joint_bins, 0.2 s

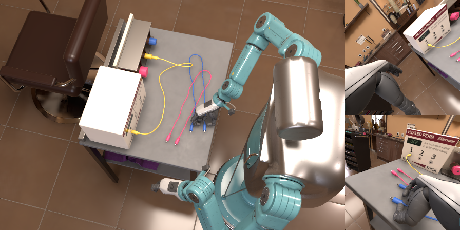R joints 35 52 -86 115 -2 -35 97, 331 -101 6, -9 46 -88, 98 18 0, 13, tips 17 27 106, 18 66 108, 7 43 74. L joints 19 30 -10 144 26 -113 32, 377 242 229, -2 0 -100, -100 0 2, 96, tips 15 12 123, 21 -106 124, 4 -106 125. Torso joints 389. Base. Camera 256 496 1655, 12 -35 -93, -97 -24 -4

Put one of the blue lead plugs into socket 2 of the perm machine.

126 123 128 121 126 131 128 14 128 131 128 129 125 128 128 128 128 128 128 128 128 128 128 128 255 128 128 128 128 128 128 128 128 128 128 128 128 128
